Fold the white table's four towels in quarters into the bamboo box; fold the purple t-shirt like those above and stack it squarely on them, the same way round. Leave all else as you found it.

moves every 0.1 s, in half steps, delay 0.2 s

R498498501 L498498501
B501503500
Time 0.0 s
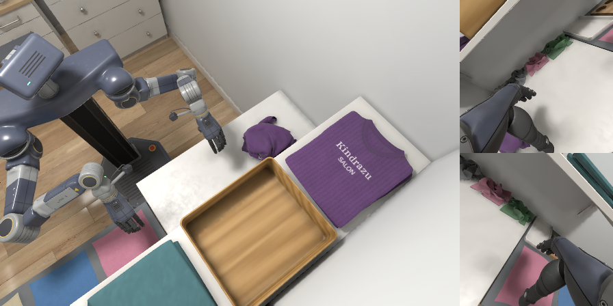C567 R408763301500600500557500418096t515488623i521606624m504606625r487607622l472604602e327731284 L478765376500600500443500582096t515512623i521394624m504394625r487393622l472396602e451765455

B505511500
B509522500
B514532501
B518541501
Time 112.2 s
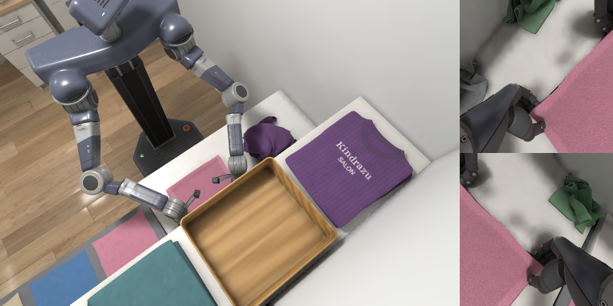C567 R454811302470590530564543436028t515525624i521568626m504569625r488569622l472571609e377743328 L506811339482591538462458582028t515475624i521431625m504431625r487431622l472429609e506748420

R502498499 Lm500496500
R502496499t501494500i500505500m500505500r500505500l500505500 L500496498t500505500i500496500m500496500r500496500l500496500
R500494498t501497500i500503500r500503500 L502494499i500496500m500496500r500497500l500497500
R500486498499498498500t500496500i500504500m500504500r500504500l500504500 L502486499497500497500
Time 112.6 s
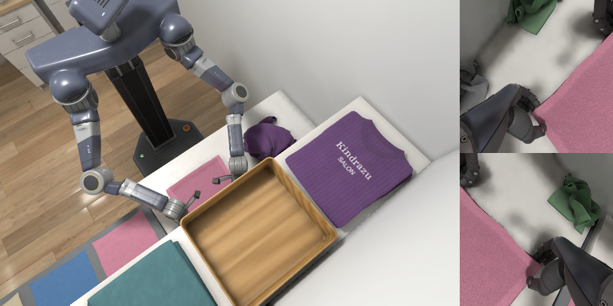C567 R454810301470591530564543436039t515520624i521574626m504574625r488574622l472576610e379743328 L506810338482591538462458582040t515480624i521426625m504426625r487425622l472423609e506747419

R501474496495498495500t500497500i500503500m500503500r500503500 L504476499495500497500t500503500i500497500m500497500r500497500l500497500
R499460494492496492500t500492500i500508500m500508500r500508500l500507500 L507460498491500496500
R500450492490492489500t500497500i500503500m500503500r500503500l500503500e478482488 L509448498487500495500t500503500i500498500m500498500r500497500l500497500
R500458500492482490500t500492500i500507500m500507500r500507500l501505500 L505452503487504495500
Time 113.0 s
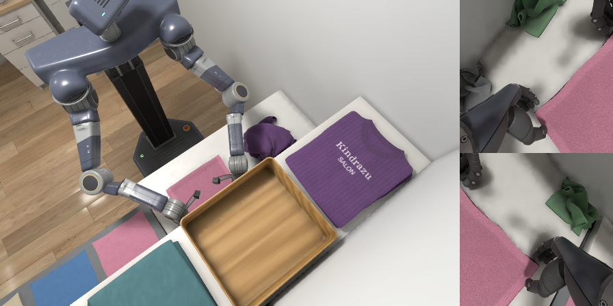C567 R455806300472592527566539436048t515515624i521578626m504579625r488579622l472581610e376742327 L508807337484592536461461583048t515484624i521422625m504421625r487422622l472419610e508746420

R500474510494474492500t500497500i500503500m500503500r500503500 L503462511488510497500t500502500i500498500m500498500r500498500l500498500e517494523
R502482517496472491500t500493500i500507500m500507500r500507500l500506499 L501470515490512498500e517494525
R503484521498472491500t500497500i500503500m500503500r500503500l500503499 L500474518492512498500t500502500i500498500m500498500r500498500
R504486528496472491500t500494500i500506500m500506500r500506500l500505498 L499478522492512498500
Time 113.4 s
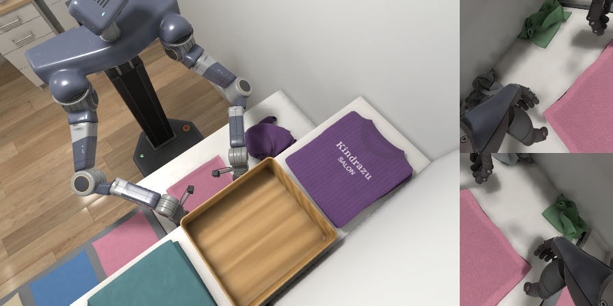C567 R455799300475595518577531445062t515508624i521585626m504586625r487586622l473588610e371740326 L509797337488596527464470589052t515487624i521420625m504419625r487419622l472416610e512745426

R505488532496472491500i500503500m500503500 L496480524492510498500t500502500i500498500r500498500l500499500
R504490534496472493500t500494500i500505500m500505500r500505500l500505498 L494482525490510498500m500499500
R504492534496470493500i500504500m500504500 L495484528490512498500t501502500m500498500l500498500
R505494536498470491500t500495500i500505500m500505500r500505500l500504498 L495484530492512498500
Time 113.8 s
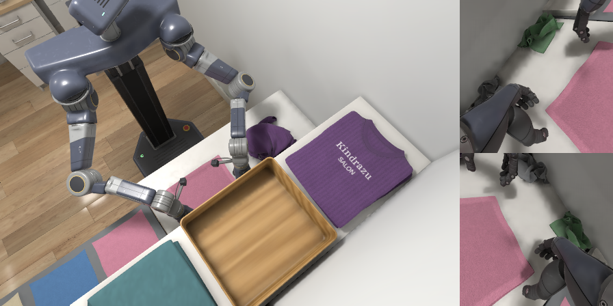C567 R456796305479597511590524462074t515503624i521591626m504591625r487592622l473593608e367742326 L509792342492597522471477593056t514489624i521418625m504418625r487417622l472415610e514747434

R505494536498472491500t500496500i500504500m500504500l500503499 L495484530492512498500t500502500i500498500m500498500r500498500l501498500
R506496534496472491500t500495500i500504500m500505500r500505500l500504498e491504502 L495484530492512498500
R506498532498472493500t500496500i500504500m500504500r500504500l500503499 L495480530492512498500
R507498531499472494500 L495478530494512499500t500501500m500499500
